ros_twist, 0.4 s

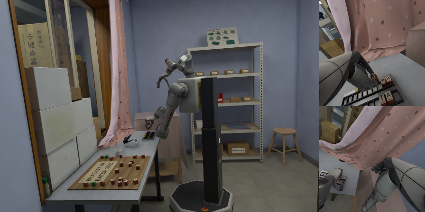R 407 -242 483, 0 0 -100, 100 0 0, 104, tips 9 -10 133, 25 112 135, 7 113 135, -11 113 131. L 536 -94 90, 29 -13 -95, -90 -37 -22, 7, tips 16 -35 134, 16 -68 135, 7 -48 67, -11 -47 60. Base. Camera -474 1725 598, 43 -89 -14, -90 -42 -7

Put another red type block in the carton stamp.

right_twist: {linear: {x: 0.000, y: 0.000, z: 0.000}, angular: {x: 0.00, y: 0.00, z: 0.00}}
right_gripper: {position: 0.104}
right_thumb: {thumb_x: 0.000, thumb_y: 0.000, thumb_z: 0.000}
right_index: {index_x: 0.000, index_y: 0.000, index_z: 0.000}
right_middle: {middle_x: 0.000, middle_y: 0.000, middle_z: 0.000}
right_ring: {ring_x: 0.000, ring_y: 0.000, ring_z: 0.000}
left_twist: {linear: {x: 0.001, y: -0.002, z: -0.029}, angular: {x: 0.00, y: 0.00, z: 0.00}}
left_gripper: {position: 0.000}
left_thumb: {thumb_x: 0.000, thumb_y: 0.000, thumb_z: 0.000}
left_index: {index_x: 0.000, index_y: 0.000, index_z: 0.000}
left_middle: {middle_x: 0.000, middle_y: 0.000, middle_z: 0.000}
left_ring: {ring_x: 0.000, ring_y: 0.000, ring_z: 0.000}
cmd_vel: {linear: {x: 0.000, y: 0.000}, angular: {z: 0.000}}
